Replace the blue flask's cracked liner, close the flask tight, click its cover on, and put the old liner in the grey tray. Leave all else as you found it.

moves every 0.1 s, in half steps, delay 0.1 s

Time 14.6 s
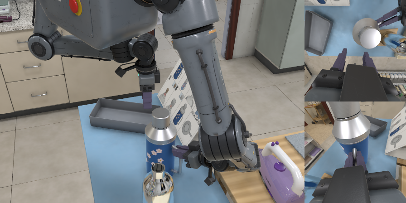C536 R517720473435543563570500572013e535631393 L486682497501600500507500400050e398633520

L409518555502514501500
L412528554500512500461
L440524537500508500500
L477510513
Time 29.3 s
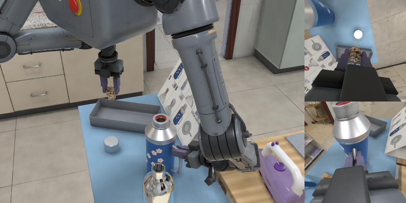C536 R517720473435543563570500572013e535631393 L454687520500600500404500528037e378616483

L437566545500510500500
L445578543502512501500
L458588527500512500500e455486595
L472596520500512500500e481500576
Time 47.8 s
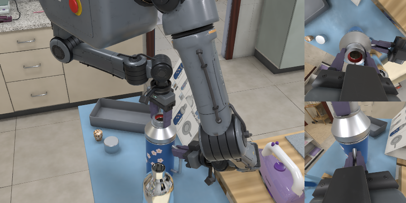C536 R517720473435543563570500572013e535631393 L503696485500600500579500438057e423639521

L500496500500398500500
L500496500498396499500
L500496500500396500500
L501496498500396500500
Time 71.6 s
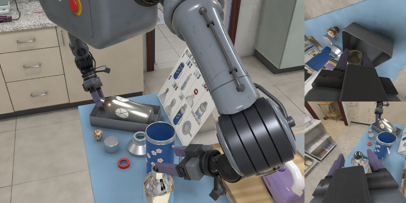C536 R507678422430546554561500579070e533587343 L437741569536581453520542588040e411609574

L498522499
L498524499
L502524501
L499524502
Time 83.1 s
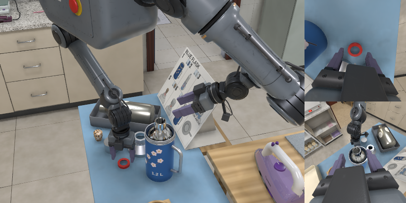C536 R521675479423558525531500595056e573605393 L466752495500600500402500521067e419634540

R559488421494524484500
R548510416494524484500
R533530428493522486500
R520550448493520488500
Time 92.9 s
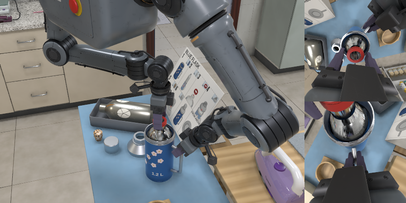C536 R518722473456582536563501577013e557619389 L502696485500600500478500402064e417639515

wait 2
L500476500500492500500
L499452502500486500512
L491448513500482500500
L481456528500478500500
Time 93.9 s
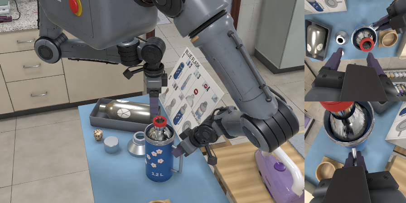C536 R518722473456582536563501577013e557619389 L495685497500600499504499400076e407637517

L457550577502464501500
L463572567502464501500
L473590549502464501500
L481600533501462498500
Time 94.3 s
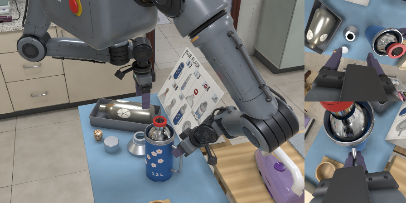C536 R518722473456582536563501577013e557619389 L486695514500600499531499405076e396633511

L488606521501462498500
L493608510502464501500
L499606504502464501500
L500602500501466498500
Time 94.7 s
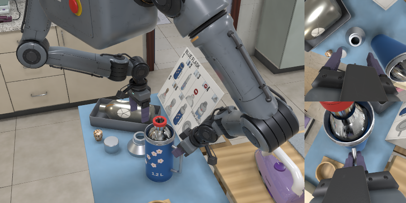C536 R518722473456582536563500577013e557619389 L482718519499600500557500418076e399634501

L499580497501472498500
L501554498500480500500
L500528500
hold
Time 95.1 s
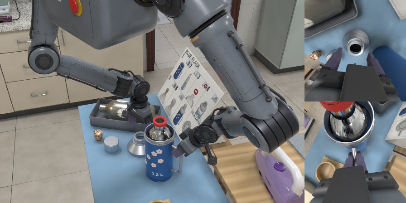C536 R518722473456582536563501577013e557619389 L482736519500600500573500432076e408636496

L500500500501500498500
hold
L500500500500500500500
L500504500
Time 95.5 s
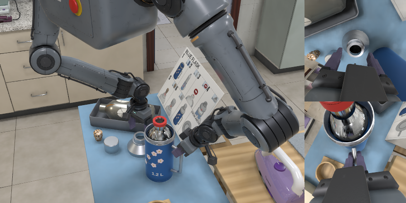C536 R518722473456582536563501577013e557619389 L482737519500600500574500433076e409636495

L500522500
L503540499
L503542499
L500532500
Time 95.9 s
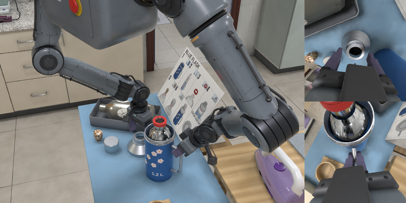C536 R518722473456582536563501577013e557619389 L482742519500600500574500433076e412636496

L499518502
L500506500
hold
L498500499500500500467
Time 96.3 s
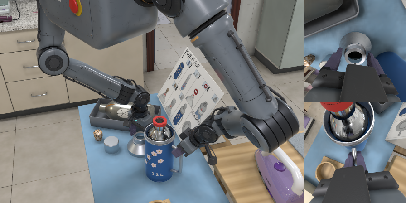C536 R518722473456582536563501577013e557619389 L483747519500600500574500433076e415637496

L498500499
hold
hold
hold
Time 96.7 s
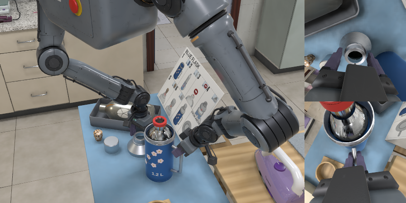C536 R518722473456582536563501577013e557619389 L483747519500600500574500433074e414637496

hold
hold
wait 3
L500478500500498500500
L500454500500492500500
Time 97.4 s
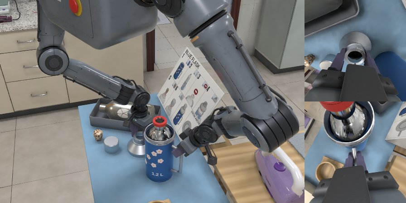C536 R518722473456582536563501577013e557619389 L482746519500600500574500433057e413637496

L500434500500482500500
L500418500500472500500
L500410500500466500500
L500410500500464500500
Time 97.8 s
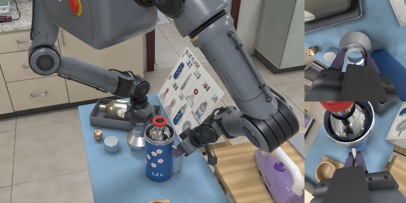C536 R518722473456582536563500577013e557619389 L482730519500600500584500446057e406634492

L500408500499464502500
L502408501499466502500
L503408499500466500500
L504408498502464501500
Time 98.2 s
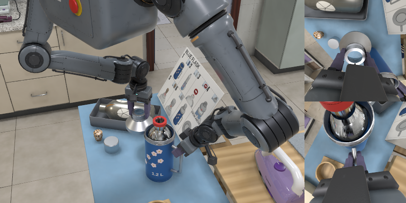C536 R518722473456582536563501577013e557619389 L483710519500600500595499470057e399633500

L507410493500464500500
L509412487499466502500
L514414475499466502500
L520420470499464502500
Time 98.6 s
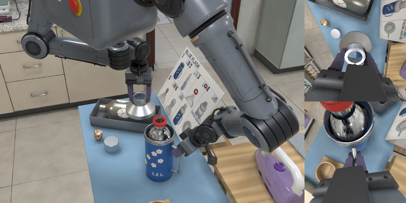C536 R518722473456582536563500577013e557619389 L484692517501600500600499493057e399633523

L527432451497464501500
L533446438500464500500
L539464430500464500500
L545480424500466500500
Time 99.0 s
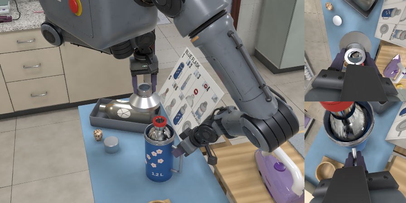C536 R518722473455582536563501577013e557619389 L489677507500600500598500520057e412632542

L546496423499466502500
L543506428500468500500
L534510441498474499500
L524510460498482499500
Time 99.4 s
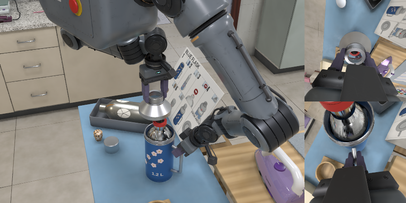C536 R518722473455582536563500577013e557619389 L499676490500600501590500544057e429635538

L510506481
L503500495500498500500
hold
hold
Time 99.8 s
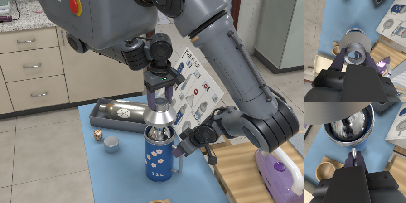C536 R518722473456582536563500577013e557619389 L502677485500600500586500552057e433636534

L500520500
L500540500
L500548500
L500548500
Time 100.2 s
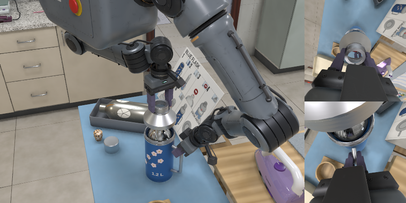C536 R518722473456582536563500577013e557619389 L502683485499600500586501551057e430638530

L500546500
L500540500
L500528500
L500520500
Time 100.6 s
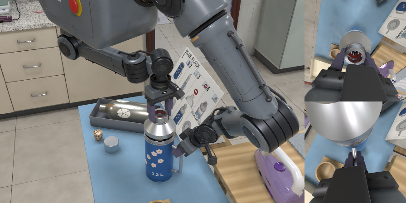C536 R518722473456582536563500577013e557619389 L502691485499600500586501551057e427639525

L500516500
L500514500
L500508500
L500504500
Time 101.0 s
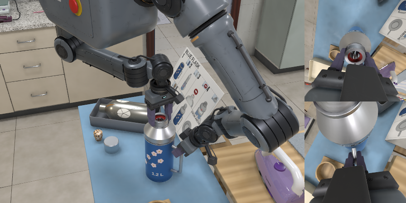C536 R518722473456582536563500577013e557619389 L502695485500600500586500552057e425639521

hold
hold
L500504500500544500500
L500504500500588500500
L500504500501604498500
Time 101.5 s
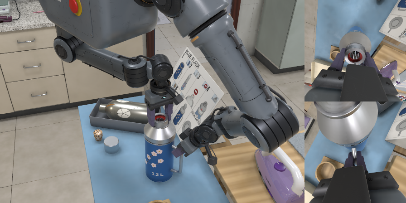C536 R518722473456582536563500577013e557619389 L502695485500600500592500540057e424639521

L502504501500606500500
L500504500500606500500
L500504500500606500500
L500504500500606500500
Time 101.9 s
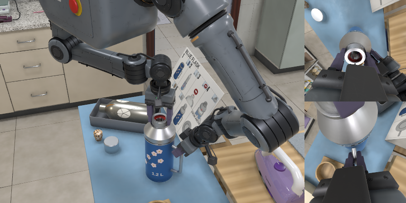C536 R518722473456582536563500577013e557619389 L502695485500600500593500463057e420639520

L500504500500606500500
L500504500500606500500
L500504500500606500500
L500504500500606500500
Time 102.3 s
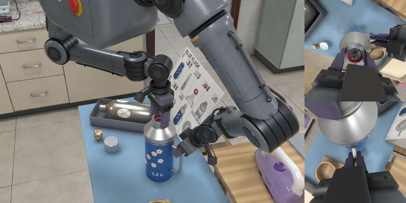C536 R518722473456582536563500577013e557619389 L502696485500600500538500408057e417639517

L500504500500606500500
L500502500500606500500
L499502502500606500500
L499502502500606500500
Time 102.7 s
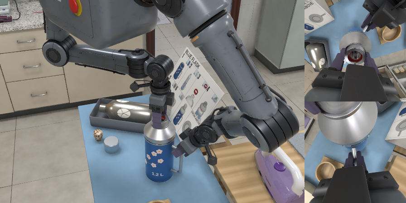C536 R518722473456582536563500577013e557619389 L502696485500600500451500413057e417639513

L499502502500606500500
L501502503500604500500
L501502503500604500500
L499502502500604500500
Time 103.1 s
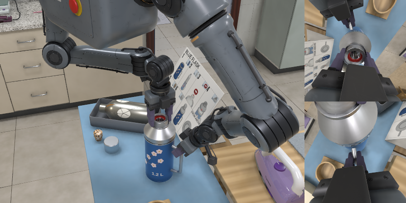C536 R518722473456582536563501577013e557619389 L502696485500600500406500466057e417639510

L500502500500604500500
L502502501500604500500
L501502503500604500500
L501502503500604500500
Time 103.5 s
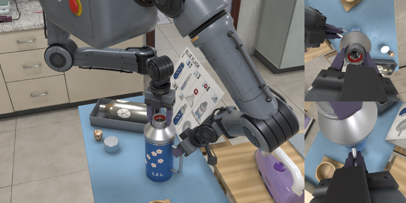C536 R518722473455582536564501577013e557619389 L502696485500600500410500543057e420639505

L502502501501604498500
L502502501501604498500e511500498
L502502501500604500500e504500505
L502502501500604500500e501500506
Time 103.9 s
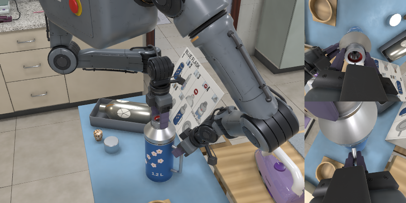C536 R518722473455582536564501577013e557619389 L502696485500600500468500595057e423639502

L502502501500604500500e502500504
L502502501500604500500e502500504
L502502501500598500511
L502502501500560500500
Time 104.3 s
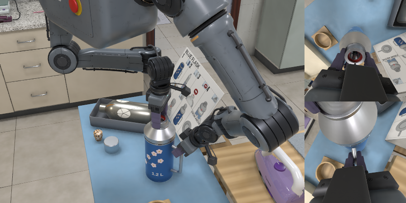C536 R518722473455582536564501577013e557619389 L502696485500600500546500589057e423639502

L502502501500520500500
hold
L500500500500492500500
L500500500500454500500
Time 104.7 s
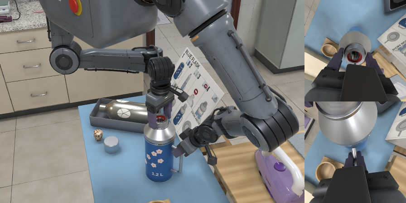C536 R518722473455582536563501577013e557619389 L502696485500600500568500573068e425639501

L500498500500414500500
L500498500500398500500
L500500500500394500500
L500500500501394498500
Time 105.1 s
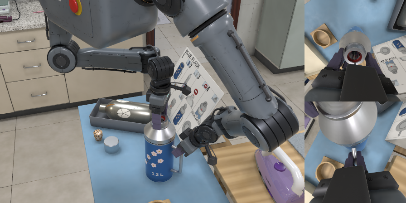C536 R518722473455582536563501577013e557619389 L502696485500600500511500599068e421639505

L500500500501394498500
L498500499500394500500
L500500500500396500500
L500500500500394500500
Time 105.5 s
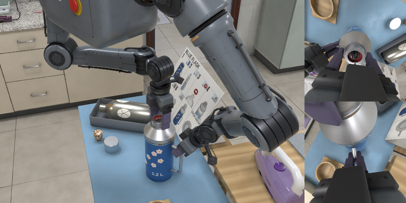C536 R518722473455582536563501577013e557619389 L502696485500600500435500576068e418639510

L500500500500394500500
L500500500500394500500
L500500500500396500500
L500500500500396500500
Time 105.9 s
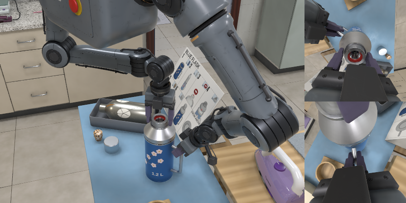C536 R518722473455582536563501577013e557619389 L502696485500600500401500515068e417638512

L500500500500394500500
L501500498500394500500
L500500500500396500500
L500500500502394501500
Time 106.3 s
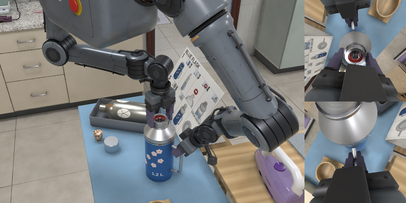C536 R518722473455582536563501577013e557619389 L502696485500600499421500438068e417638515

L500500500502394501500
L500500500500396500500e515502517
L500500500500394500500
L498500499500394500500
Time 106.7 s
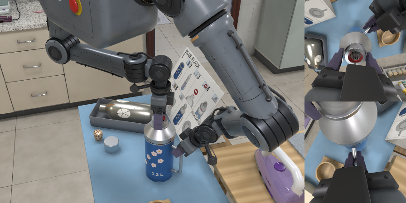C536 R518722473455582536563501577013e557619389 L502696485500600500490500400068e419639518

L500500500500394500500
L500502500500396500500
L501500498500396500500
L500500500500394500500
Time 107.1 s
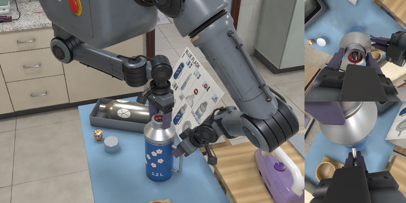C536 R518722473455582536563501577013e557619389 L502696485500600500566500425068e423639520

L500500500500394500500
L500500500502394501500
L500500500502396501500
L502500501500396500500e518500502
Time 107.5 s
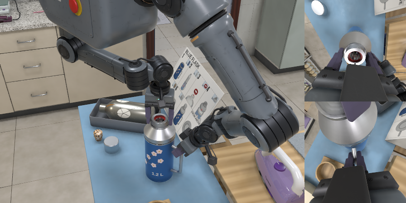C536 R518722473455582536563501577013e557619389 L502696485500600500600500496068e428639522

L498500499500394500500e506500499
L498500499500394500500e498500499
L500500500500394500500e498500499
L500500500500394500500e500502500
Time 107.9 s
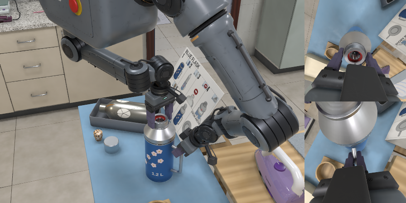C536 R518722473455582536563501577013e557619389 L502696485500600500572500570068e430639522

L500500500500402500500
L500500500500440500500
L502500501500480500500
hold
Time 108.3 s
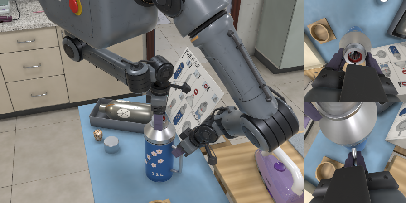C536 R518722473455582536563501577013e557619389 L502696485500600500513500599068e432639522

L498500499500500500475
hold
hold
hold
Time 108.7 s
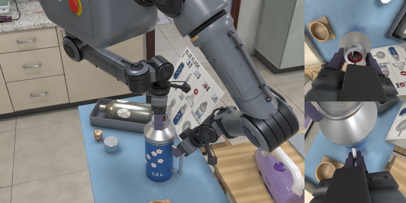C536 R518722473455582536563501577013e557619389 L502696485500600500512500599068e432639522

hold
hold
hold
hold
L500500500500544500500
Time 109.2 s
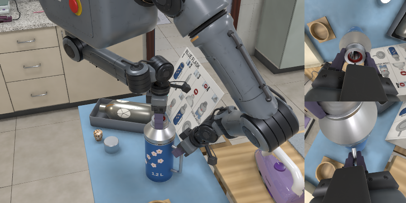C536 R518722473455582536563501577013e557619389 L502696485500600500512500599057e432639522

L500500500500586500500
L500500500500600500500
L502500501500602500500
L502500501500600500500
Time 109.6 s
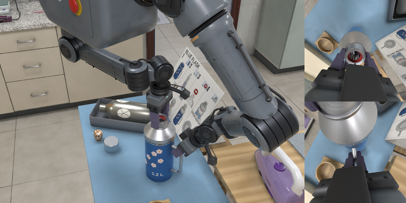C536 R518722473456582536563501577013e557619389 L502696485500600500567500574057e426639521

L500500500500600500500
L500500500500600500500
L500500500500602500500
L502500501500602500500
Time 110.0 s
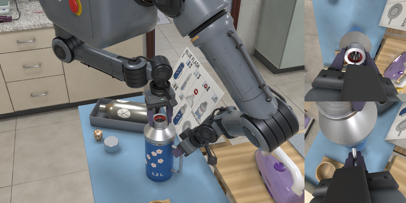C536 R518722473456582536564501577013e557619389 L502696485500600500599500516057e423639520

L502500501500600500500
L502500501500600500500
L500500500500600500500
L500500500500600500500
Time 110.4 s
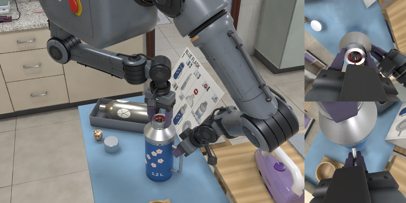C536 R518722473456582536564501577013e557619389 L502697485500600500575500434057e418638518

L502500501500600500500
L502500501500602500500
L502500501500600500500
L500500500500600500500
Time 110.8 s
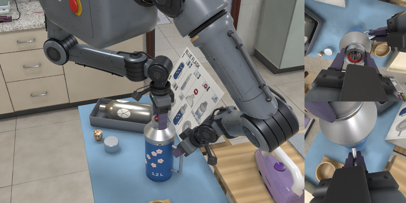C536 R518722473456582536564501577013e557619389 L502697485500600500517500401057e417638516

L500500500500600500500
L502500501500600500500
L502500501500602500500
L500500500500602500500
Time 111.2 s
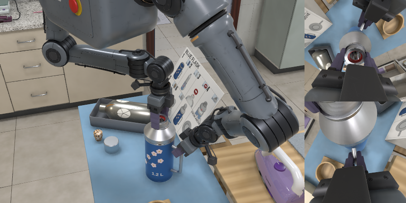C536 R518722473456582536564501577013e557619389 L502697485500600500444500417057e417638513

L500500500500600500500
L502500501500600500500
L502500501500600500500
L500500500500600500500
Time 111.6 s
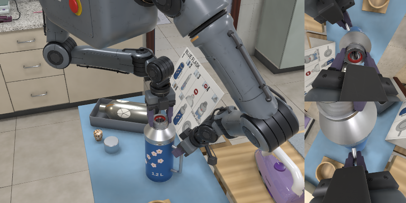C536 R518722473455582536564501577013e557619389 L502697485500600500402500481057e418639510

L500500500500600500500
L500500500500602500500
L500500500500602500500
L500500500500600500500
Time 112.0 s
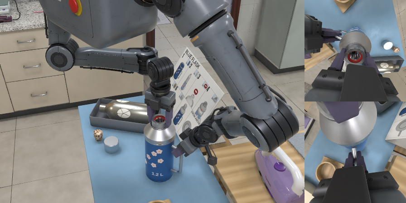C536 R518722473455582536564501577013e557619389 L502697485500600500417500555057e421639506

L500500500500600500500
L500500500500600500500e506500494
L502500501500596500500e499500504
L502500501500578500500
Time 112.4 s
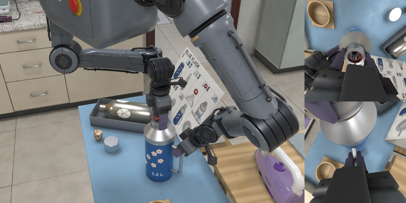C536 R518722473455582536563501577013e557619389 L502697485500600500479500598057e424639503

L500500500500556500500e501500503
L500502500500548500500
L499502502500548500500e498502503
L500502500500548500500
